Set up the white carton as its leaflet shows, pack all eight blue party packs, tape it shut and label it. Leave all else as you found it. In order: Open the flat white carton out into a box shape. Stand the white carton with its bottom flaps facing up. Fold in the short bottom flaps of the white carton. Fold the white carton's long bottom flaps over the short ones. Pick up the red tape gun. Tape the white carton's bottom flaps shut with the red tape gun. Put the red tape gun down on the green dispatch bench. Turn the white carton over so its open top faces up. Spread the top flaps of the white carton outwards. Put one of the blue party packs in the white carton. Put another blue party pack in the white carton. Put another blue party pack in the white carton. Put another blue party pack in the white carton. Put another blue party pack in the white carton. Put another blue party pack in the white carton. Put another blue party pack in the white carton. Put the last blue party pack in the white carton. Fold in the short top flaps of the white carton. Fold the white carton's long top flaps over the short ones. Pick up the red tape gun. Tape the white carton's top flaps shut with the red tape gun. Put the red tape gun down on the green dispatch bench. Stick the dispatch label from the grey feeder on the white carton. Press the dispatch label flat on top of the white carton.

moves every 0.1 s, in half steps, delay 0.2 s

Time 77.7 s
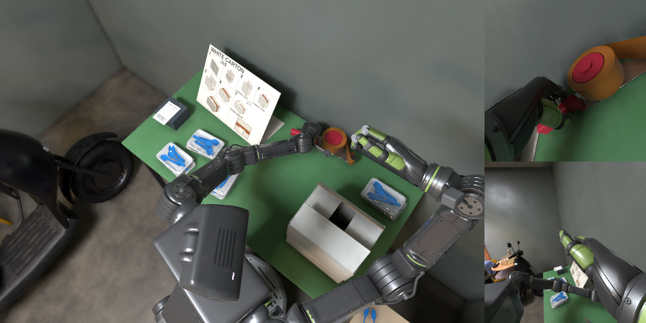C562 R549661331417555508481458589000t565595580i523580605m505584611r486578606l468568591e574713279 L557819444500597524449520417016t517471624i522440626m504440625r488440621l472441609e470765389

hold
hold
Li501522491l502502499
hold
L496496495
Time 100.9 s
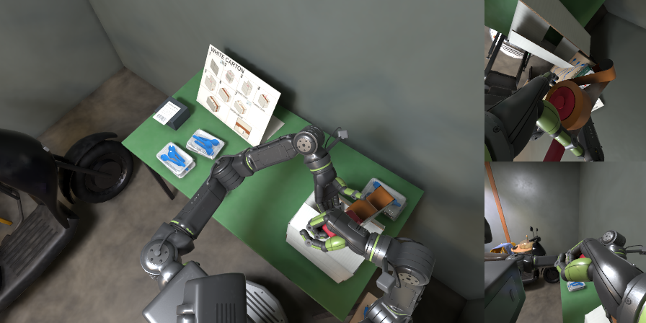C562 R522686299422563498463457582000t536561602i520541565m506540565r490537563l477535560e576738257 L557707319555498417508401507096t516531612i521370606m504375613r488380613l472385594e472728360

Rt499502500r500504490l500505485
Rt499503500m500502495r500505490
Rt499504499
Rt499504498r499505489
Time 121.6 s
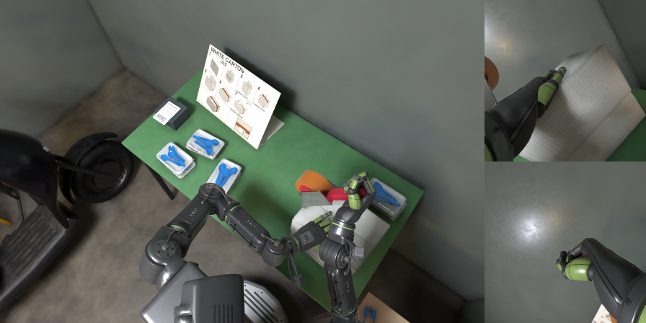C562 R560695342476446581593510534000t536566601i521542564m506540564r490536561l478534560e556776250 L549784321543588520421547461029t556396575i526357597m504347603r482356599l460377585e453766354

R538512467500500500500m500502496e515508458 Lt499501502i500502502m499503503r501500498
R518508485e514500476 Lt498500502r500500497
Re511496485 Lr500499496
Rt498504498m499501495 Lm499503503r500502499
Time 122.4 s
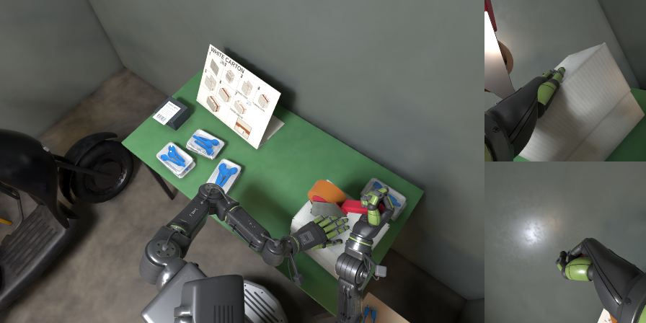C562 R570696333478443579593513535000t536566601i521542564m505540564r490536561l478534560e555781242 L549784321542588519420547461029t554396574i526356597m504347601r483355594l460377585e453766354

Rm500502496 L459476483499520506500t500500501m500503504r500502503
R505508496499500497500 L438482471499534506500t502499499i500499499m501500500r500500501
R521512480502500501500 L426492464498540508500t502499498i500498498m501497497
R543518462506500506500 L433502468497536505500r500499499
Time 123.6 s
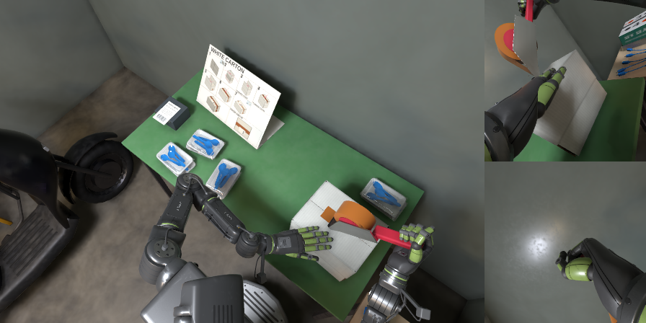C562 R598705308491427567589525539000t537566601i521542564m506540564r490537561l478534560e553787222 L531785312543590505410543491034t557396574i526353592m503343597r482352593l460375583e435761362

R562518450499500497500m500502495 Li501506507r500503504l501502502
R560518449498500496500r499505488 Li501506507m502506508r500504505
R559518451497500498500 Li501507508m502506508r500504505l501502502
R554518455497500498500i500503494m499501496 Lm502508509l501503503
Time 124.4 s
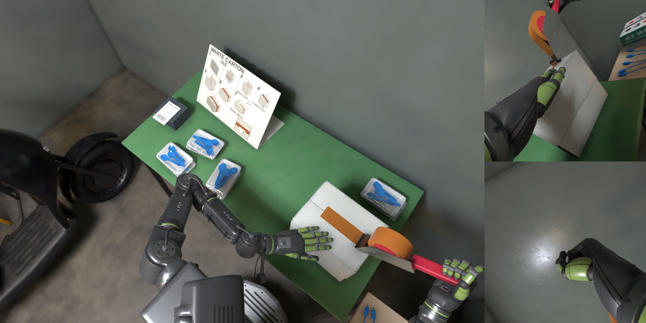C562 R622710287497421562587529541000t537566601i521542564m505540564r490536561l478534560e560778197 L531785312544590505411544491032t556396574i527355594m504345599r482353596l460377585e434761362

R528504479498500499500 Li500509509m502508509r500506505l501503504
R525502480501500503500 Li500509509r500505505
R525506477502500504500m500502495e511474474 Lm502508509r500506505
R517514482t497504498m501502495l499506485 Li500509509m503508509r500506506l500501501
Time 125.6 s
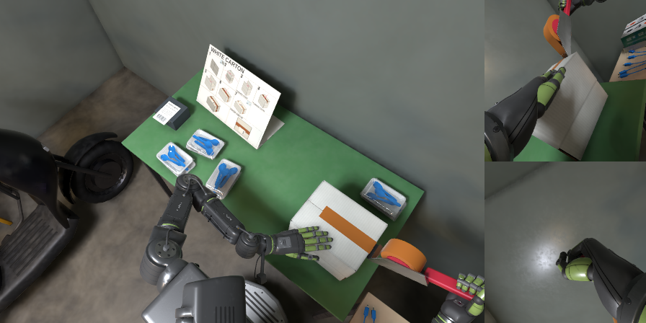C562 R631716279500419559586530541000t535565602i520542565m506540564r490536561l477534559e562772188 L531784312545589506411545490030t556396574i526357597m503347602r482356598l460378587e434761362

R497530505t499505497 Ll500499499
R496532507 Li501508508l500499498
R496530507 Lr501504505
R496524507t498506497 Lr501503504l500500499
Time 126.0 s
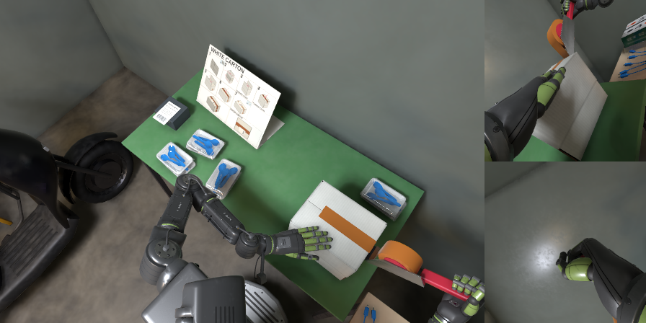C562 R631722279499420560586530541000t536565602i520542565m506540564r490536561l477534559e562772187 L531784312545589506411545490030t556396574i526357597m503347602r482356598l460378586e434761361

R496516507i501504492 Lm505507508l499499498
R494508506 Ll499499497
Lr502504505
R496498507 Lm505507507l499499497
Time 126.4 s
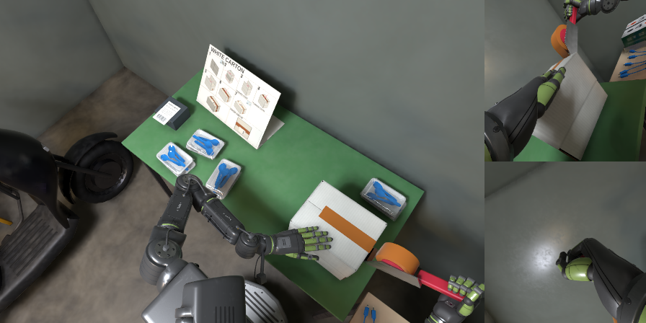C562 R631727279499420560586530541000t536565602i521542565m506540564r490536561l477534559e561772186 L531784312545589506411545490030t556396574i527357597m504347602r482355598l461378587e434761361

Li501509508m505506506r502505505l499499496
Ri501505492m500502495 Lr501503503
R486484515507500508500 Lm505507507r501507507l500499497
R472464528500500500500t499506496 Li501509509m505508508r501504504l501500500
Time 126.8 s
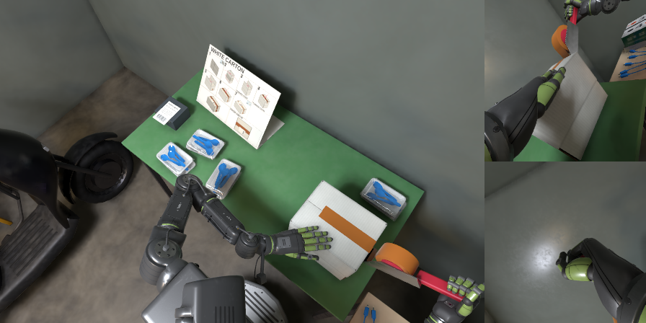C562 R630728279499420560586530541000t536565602i521542565m506540564r490536561l477534559e561772186 L531784312545589506411545490030t556396574i527357597m504346602r483355598l460378586e434761361

R459446539494500494500 Li501508509r501503503l500499501
R449442547490500489500 Li501508509l500500502
R443442550489500487500t498506496 Li500509510m504508508
R439448553487500486500 Lr500504504
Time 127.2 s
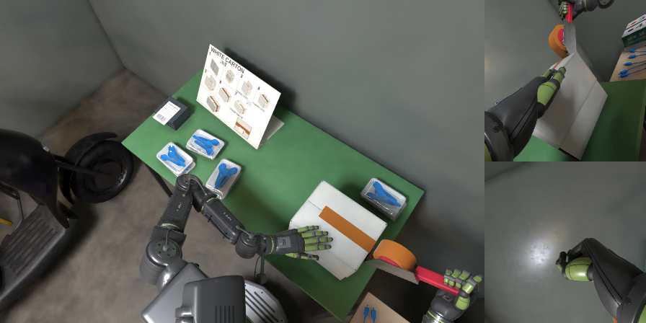C562 R623720286490428568589523538000t536565602i521542565m505540564r490536561l477534559e563771187 L531784312545589506411545490030t556396574i527356596m505346601r483355597l460376584e434761361

R440454551486500487500
R443460550488500488500r500506488 Li500509509m504509509
R462464533492500490500 Li500510509
R492466507492500493500 Li500509509
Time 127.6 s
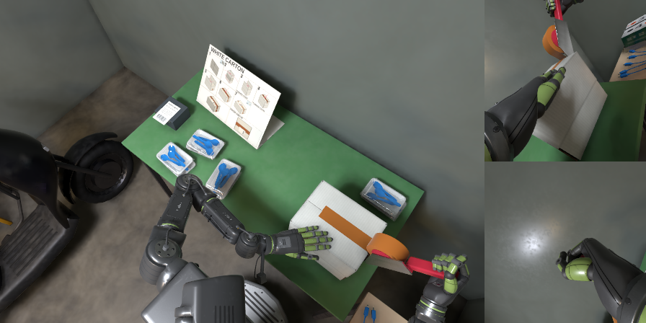C562 R613713295480440577592515535000t536565602i521542565m505540564r490536561l477534559e565770191 L531784312545589505411545490030t556396574i527356596m505346601r483355597l460377585e434761361

R507454492496500495500 L496510502i500510509r500504505
R507442492496500495500l500506485 L496494507
R496424502494500494500 L494472518
R484406512491502492500i501504492e538440511 L492450525i498509508r499502502
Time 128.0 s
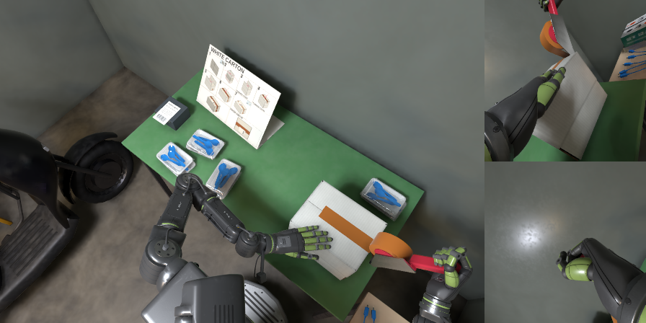C562 R611705297474448581593509535000t536566601i521542564m505541564r490537561l477535559e570763190 L531783312544590505411544490029t556396574i528358598m505348603r483356599l460377585e434761362

R477398516491502492500e539436516 L489442526499500506500i498505505m500503503r499498498
R476404514492500493500t498505497e535440520 L492448518i499496497m497495495r500497496
R482424510494500494500e526452520 L494468510i500492493m496493493r500497496
R488442505496500495500e518460513 L498484503i500492492m497493493
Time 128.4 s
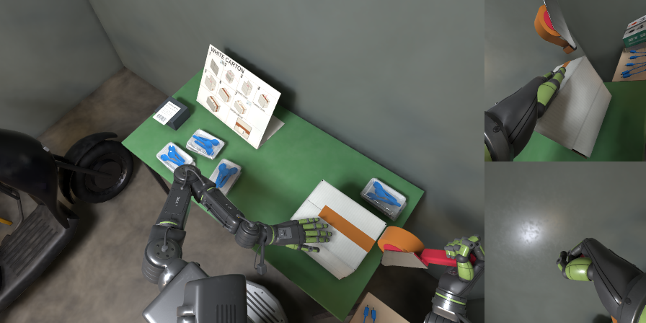C562 R609686300472454584594505534000t536566601i521542564m505540564r490537561l478535559e578751191 L530774317539592504409540490021t556396574i527367606m508355610r482358601l460377585e434753366

R492466502497500498500e510478511 Li500494494
R495484501t498504498e505492507
Rl499505485e502498504 Lr500499500
hold
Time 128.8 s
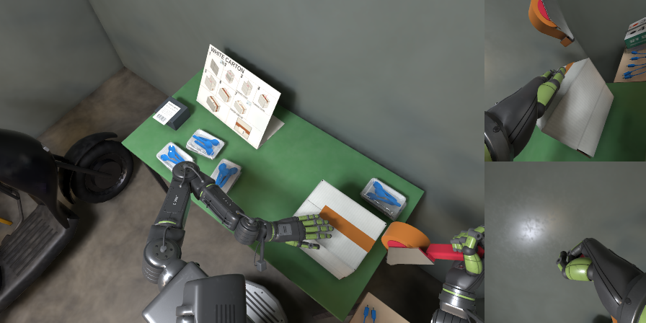C562 R607677301470458586594503534000t536566601i521542564m505541564r490537561l478535559e581743194 L530771317539592504408539490029t555396574i527357598m505347602r482356598l460377585e434749367

hold
Lr500500499
Lr500501500
L497498501
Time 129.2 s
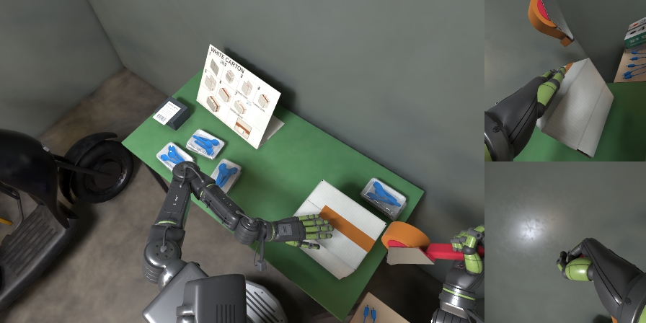C562 R607676301470458586594503534000t536566602i521542564m505541564r490537561l477534559e582743194 L530771317539592504408539490030t555396574i527357597m505347602r482355597l460377585e435749367

Rt498504498
Rl500506485
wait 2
Lt501500500
Rr499505488 Lt516511504i499502502m500501501
Rt498504498i500504492 Lt530540519i497507506m500507504r501502502l501500500
Lt521574534i496509508m500513506r503506504l503499499
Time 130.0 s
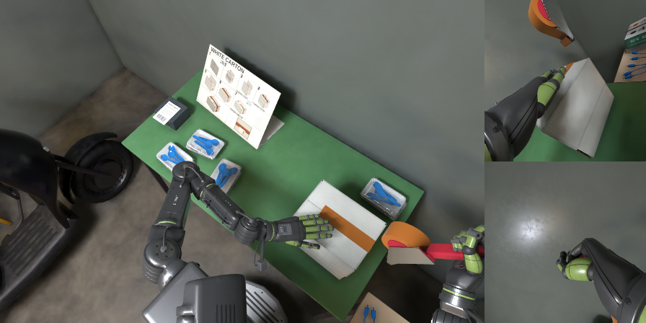C562 R607677301470458586594503534000t536566602i521542564m505541564r490537561l478535559e582743194 L530771318539592504408539490030t556397575i527357597m505347602r482356597l460377585e434749367

Lt485599538i496510507m499518504r504511506l507499499
Lt440601520i497508505m499515501r504511505l508498498
Lt438571501
Lt456539490
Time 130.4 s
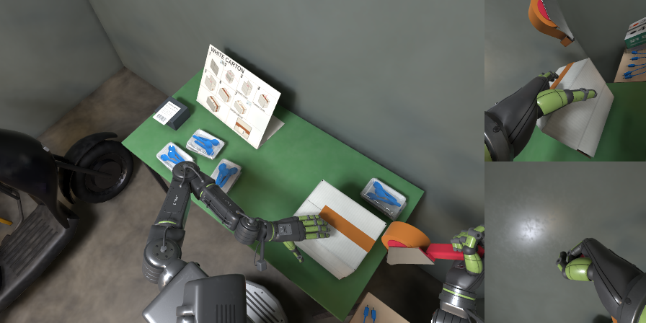C562 R607677301470458586594503534000t536565602i520542564m505541564r490536561l477535559e582743194 L530771318539592504408539490096t572480614i522367605m504364609r486364603l465376585e434749367

Ri501504492m501502496 Lt482516490m500501500
Rl499505485
Rr500505488
R493494500 L497494501497500501500t499496504i500505505m500505505r500506505l501504504
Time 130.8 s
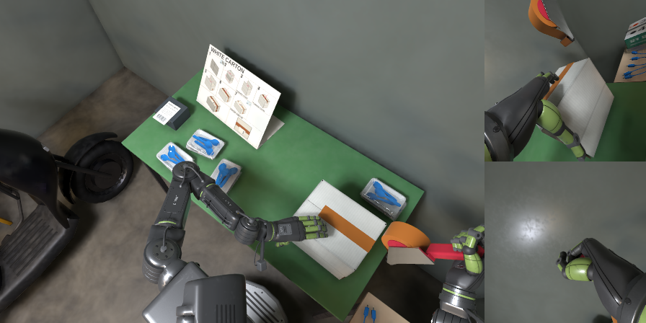C562 R607677301470458586594503534000t536565602i520542564m506541564r490536561l478535559e582743194 L530771318539592504408539490096t517535609i521370607m504369608r487369605l469375584e434749367

R478488506500490500500 L502480504487500502500i500505504
R462480510500480500500 L507466508478500506500t499496504i500505504m500505504l501503504
R449474512498474499500m500501495 L510452511470500508500t500497503i500505504m500505504r500504503
R444472513498472499500t498503497 L513444510463500508500t500497502e499456513
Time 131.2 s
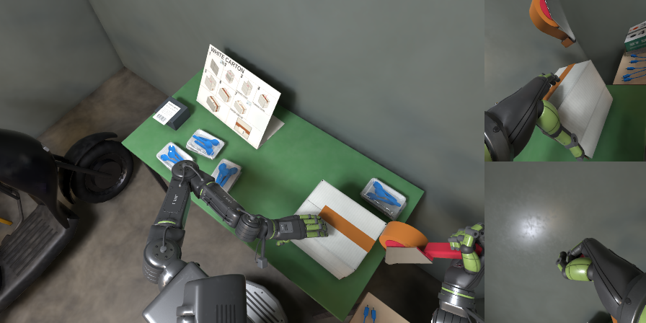C562 R604675302466458584592503539000t536565602i521542564m506541564r490536561l477534559e582741194 L531769318538593499408537488096t515532611i521375611m504374612r487374609l470379587e434748368

R438468515498470499500l500506485e509474512 L515438511458500508500t500497502r500502502l501503503
R429466519498464499500e513506545 L518432513455500510500i500502501m500502500
R419462524498458496500 L520428514452500511500i500500499m500501500
R410458526498452496500 L520422514446500513500t500498501i500502501m500501501
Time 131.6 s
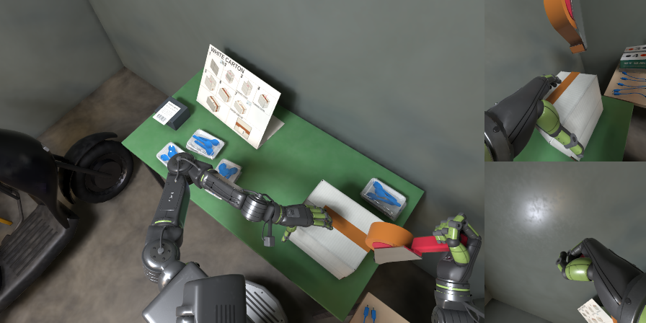C562 R591670305447459575581502558000t536565601i521542564m506540564r490536561l477535559e583732193 L534757319531591473406526480096t515529613i521379614m504378615r488377611l471380590e434740370

R406456526498450496500 L522418513442502512500t500494503i500504502m500502501
R410458524499454497500i501504492 L522416513441502514500t499500500i500499500m500499500
R418462522499460497500 L521416512441502514500t500502499
R437472517499468497500t498503499 L520418509441500514500t500503498
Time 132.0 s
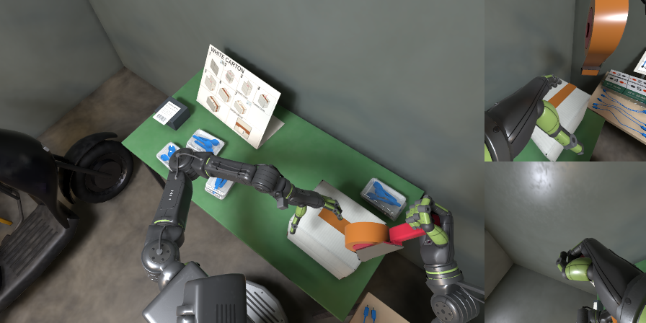C562 R572662310424462552556500583000t536565601i521542564m506540564r490536561l478535559e587737210 L539740321522576438404507474096t515525615i521382616m504380616r488377612l471381591e437734371

R457480510498478499500 L521420508441500514500
R477488503498490499500 L523420509441502514500
L524420507442502512500
Rt499504499m500502496 L522426506446500513500
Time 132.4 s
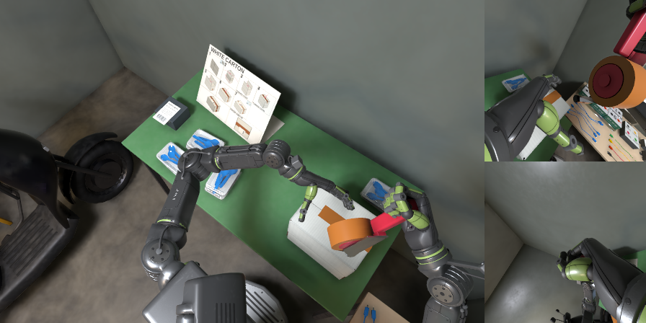C562 R560657312414463535537500593000t536565601i521542564m506540564r490536561l478535559e587736225 L544721323515544411404485476096t515527614i521379614m504378615r488377612l471381591e445734370

L518436506451500513500
L511450504462500510500
L506464501474500505500
Rt498504497 L502480501487500502500
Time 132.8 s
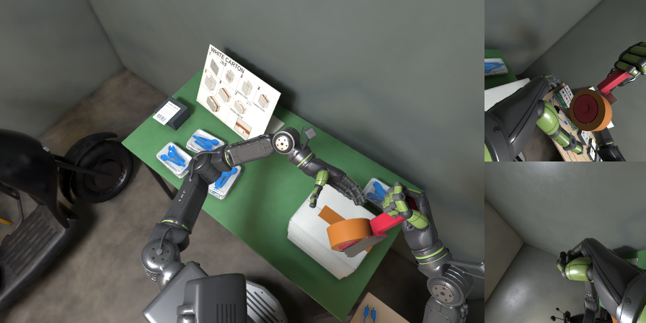C562 R560657312414464535537500593000t536565603i521542564m505541564r490536561l478535559e587735226 L548705324511508401406468487096t515527614i521378614m504378615r488377612l471381591e453734368

Rl499505485
R496496500
Rt498504497
hold
R496496500497498501500 Lt516491505i501496498m500498500
Lt547464504i503490493m500493499r499496498
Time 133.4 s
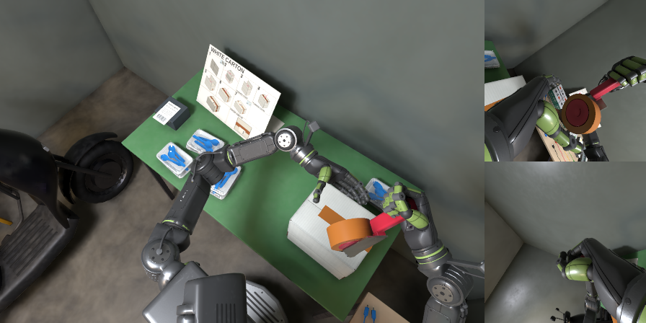C562 R560657312414464535538500593000t536565602i521542564m505541564r490536561l477534559e587735226 L549702324511500401407466490096t515527614i521378614m504378615r488377612l471381591e455734367

Lt563432491i504482487m500479494r497488494l496499499
Lt550408470i504487490m501473488r496484491l492497497
Lt507405458i503491492m501480490r496485490l490496495
Lt478430465i502494494l493498497
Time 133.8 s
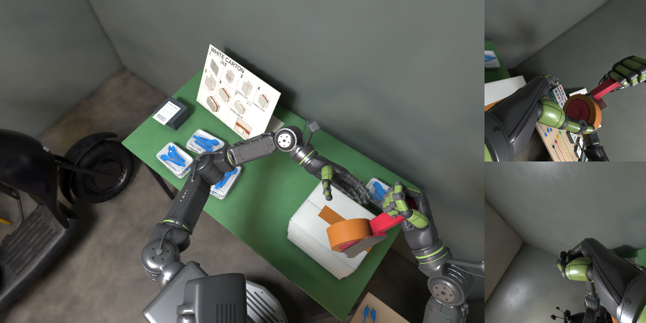C562 R560657312413464534537501593000t536566601i521542564m505541564r490536561l477534559e587735226 L549702324511500401407466489096t558497619i524369608m504369614r487373610l470381590e455734367

Rl500506485 Lt472462482i501495495m500496497r499495496l496499497
Rt498504499 Lt487489495r499497497
L494496499t492496499l499499499
Rm500501495 L478494501511500497500m500499498e484488507
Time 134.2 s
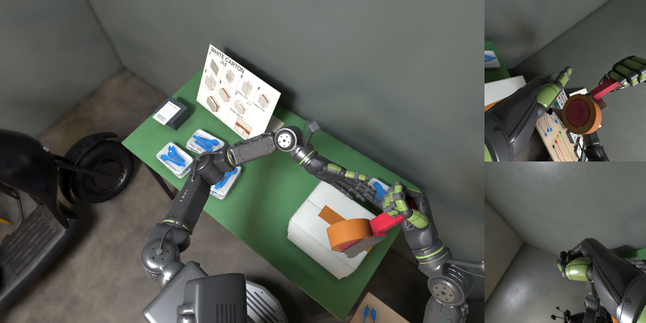C562 R560657312413464534537501593000t536566601i521542564m505541564r490536561l477534559e587735226 L549702324511500401407466489033t564400575i527357598m505348604r483357600l461378586e455734367

L459494504522498494500t496498500m500498498r500499499e466478515
L437496505536498491500
R496496500500502500500t498504497 L425502505548500489500
R502490504501510498500 L434520498556500487500
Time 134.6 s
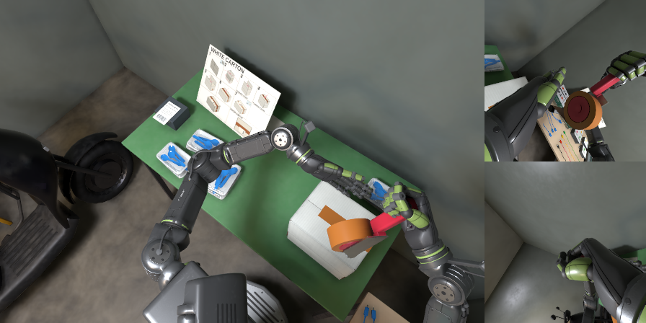C562 R560657312413464534537501593000t536565603i521542564m505540564r490536561l478535559e587735226 L546702325512508401406468486030t556397574i527356597m504347603r482356598l460377585e451732369

R511486509499520497500 L450544490559500486500t501500500m500501501
R516482509498526499500 L473570479559500486500
R517480510498528499500 L491586472559500486500
R519480511498530499500e505454468 L498596468559498486500t497499500m500501501
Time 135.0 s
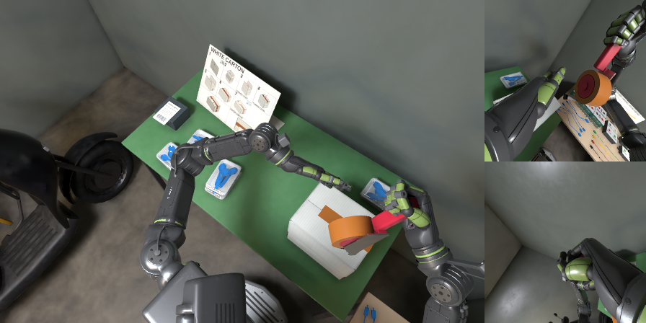C562 R561656314416465541544500590000t536565602i521542564m505540564r490536561l478535559e587733224 L533708325515544412404485476031t556396574i527356597m504345600r482355597l460377585e439728372

R519480511499530497500e504452470 L498598468559498486500t496499500
R516480512499528497500e503452474 L499600467559500486500t497499500
R516482512498528499500e501460487 L499602467561500487500t501500500
R515476511498530499500e499462497 L497598466562498485500
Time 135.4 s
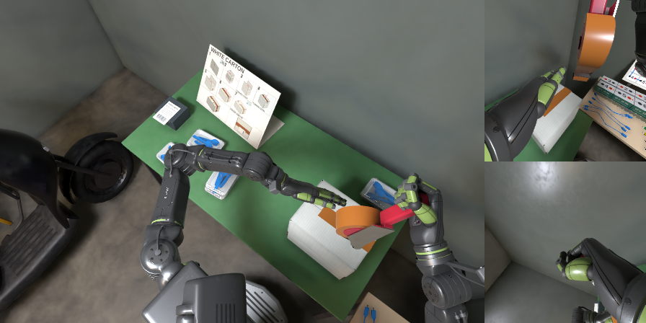C562 R566652317426466558562499578000t536565602i521542564m505540564r490536561l478535559e588724217 L532730320523576439404507473029t555396574i527356597m504347602r482355597l460377585e435729372

R515480514498530499500m500502496l499505485e500474504 L497602466560498484500
R517480515499530497500 L498602468559500486500
R516478516499530497500 L498598471555500486500
R516478516498530499500 L498590480538500490500
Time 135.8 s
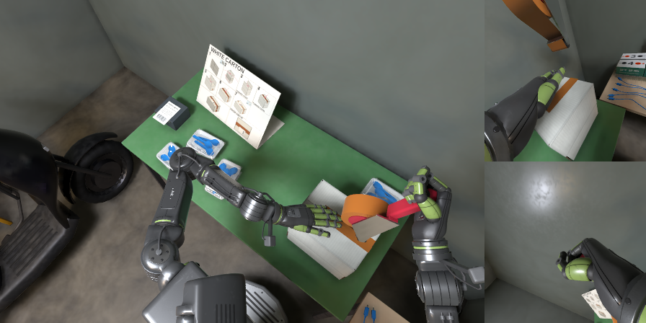C562 R571649321440467573578498563000t536565602i521542564m505540564r490536561l477535559e588717215 L532753314532592477406527479030t556396574i527356597m504347602r482355597l460377585e439735371

R514478515498530499500 L497580489522500494500
R511480513498526499500 L498564496e492540486
R507484511500522500500 L497548498e489526491
R504488505500514500500 L497538501e487520495
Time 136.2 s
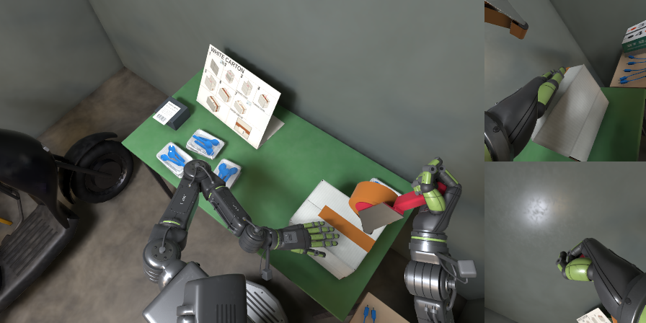C562 R577645324457469585589497545000t536565602i521542564m505541564r490536561l477534559e588715222 L533773311538592504408538489030t556396574i527356597m504347602r482355597l460377585e444748366

Rl500506485 L497540501e486524492
L497536501e488520493
L497534501e490516494
L496528500l500499499
